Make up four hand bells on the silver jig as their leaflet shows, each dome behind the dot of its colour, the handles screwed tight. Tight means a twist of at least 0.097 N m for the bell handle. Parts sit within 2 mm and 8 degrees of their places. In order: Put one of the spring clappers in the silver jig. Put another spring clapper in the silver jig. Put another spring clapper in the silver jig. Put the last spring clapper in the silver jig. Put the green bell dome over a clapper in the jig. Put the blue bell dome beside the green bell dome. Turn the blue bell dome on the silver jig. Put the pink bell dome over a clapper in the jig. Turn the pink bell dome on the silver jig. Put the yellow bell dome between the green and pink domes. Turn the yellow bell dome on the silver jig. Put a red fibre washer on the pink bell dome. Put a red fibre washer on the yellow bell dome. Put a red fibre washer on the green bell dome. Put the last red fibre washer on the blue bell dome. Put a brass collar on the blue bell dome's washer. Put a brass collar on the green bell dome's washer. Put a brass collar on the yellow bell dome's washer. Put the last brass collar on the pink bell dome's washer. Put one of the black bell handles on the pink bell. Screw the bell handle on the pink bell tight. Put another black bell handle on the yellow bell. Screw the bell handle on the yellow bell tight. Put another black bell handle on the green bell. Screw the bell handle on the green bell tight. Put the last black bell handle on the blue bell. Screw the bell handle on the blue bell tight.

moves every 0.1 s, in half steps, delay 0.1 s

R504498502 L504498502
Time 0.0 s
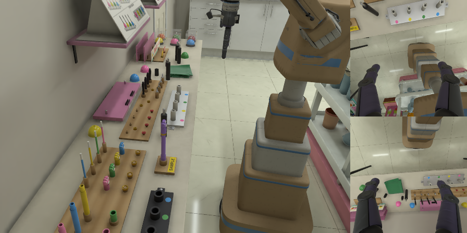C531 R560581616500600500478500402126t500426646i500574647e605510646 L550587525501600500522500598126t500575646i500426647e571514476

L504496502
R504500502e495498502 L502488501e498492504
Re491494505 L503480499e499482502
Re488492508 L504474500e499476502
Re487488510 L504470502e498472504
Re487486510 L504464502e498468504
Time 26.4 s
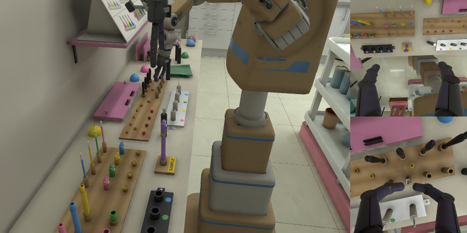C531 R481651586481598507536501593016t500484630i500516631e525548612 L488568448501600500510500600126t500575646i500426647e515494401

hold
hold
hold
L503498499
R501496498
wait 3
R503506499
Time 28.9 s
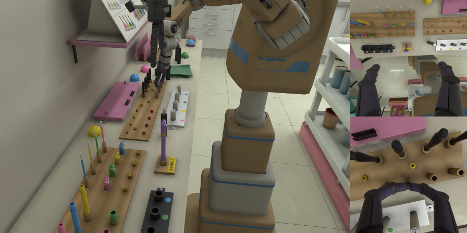C531 R481659586481598507536500593001t500490629i500507630e524553609 L488568448501600500510500600126t500575646i500426647e515494401

R503460499
R504456495
R511454481
R520456461
R529458439
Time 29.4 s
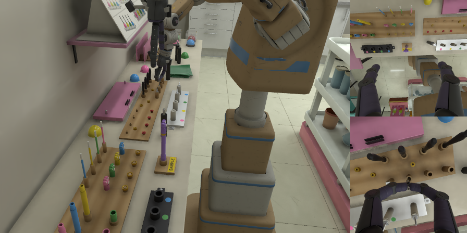C531 R482649584480598507536500593000t500490629i500507630e524547612 L488568448501600500510500600126t500575646i500426647e515494401

R536460422
R540472415500500500500e466488452
R542484409e462498437
R542492409e461502426
R543498412e465510421
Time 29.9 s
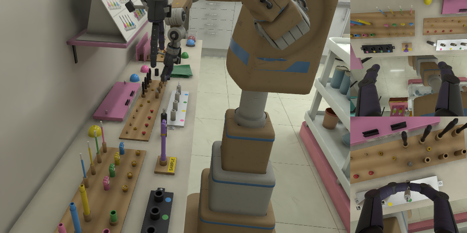C531 R491641563480598507536501593000t500491629i500507630e517544602 L488568448501600500510500600126t500575646i500426647e515494401

R542502416
R537504425e475506423
R531510439e480496426
R523514458
R512514477500500500500
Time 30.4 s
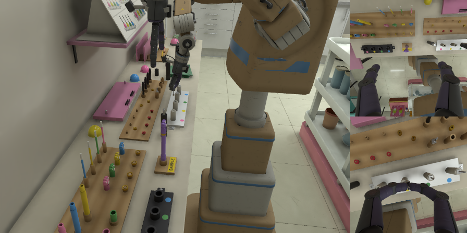C531 R500642543480598507536500593000t500491629i500507630e509545581 L488568448501600500510500600126t500575646i500426647e515494402

R506512492
R504506500
hold
hold
R502498501
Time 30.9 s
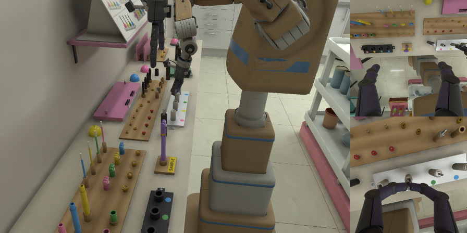C531 R503645539480598508536500593000t500491629i500507630e509547577 L488568448501600500510500600126t500575646i500426647e515494401

R502500501
R502508501503496499500
R501516503505492498500
R504526502504494500500
R504532502
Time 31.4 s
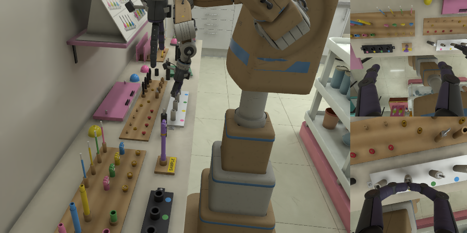C531 R502648539481598509532497595000t500491629i500507630e509549576 L488568448501600500510500600126t500575646i500426647e515494401

R502528501
R502518501500498500500
R502508501500492500500
R502502501499488502500
R502498501499498502500
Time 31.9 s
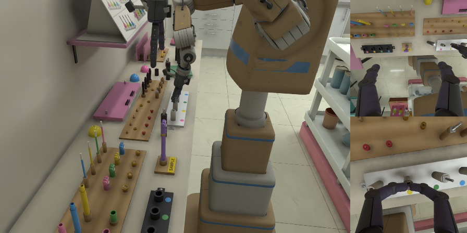C531 R502654539480598509528497596000t500491629i500507630e510554574 L488568448501600500510500600126t500575646i500426647e515494401

R503498499500510500500t500502500i500494497
R504500500500516500500
R504500500498518499500
R504498502
R501498503
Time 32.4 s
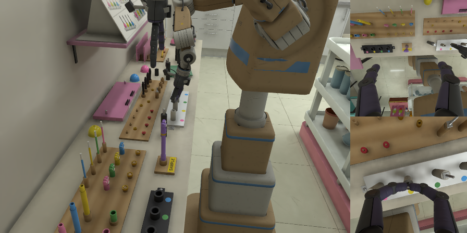C531 R503655539481598510538498592000t500490630i500507630e510555574 L488568448501600500510500600126t500575646i500426647e515494401

R499498502502488501500
R501498503502478501500
R502498501500488500500
R503500499498502499500
R503500499500506500500
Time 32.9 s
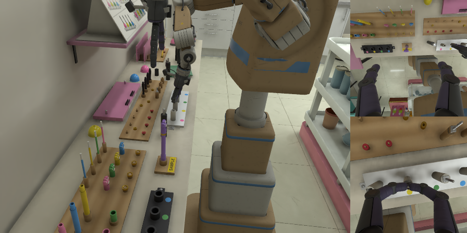C531 R502655539480598509529497596000t500490630i500507630e510554575 L488568448501600500510500600126t500575646i500426647e515494401

hold
hold
R502498501i500496498
Rt500501499i500499499
Rt500499500i500501500
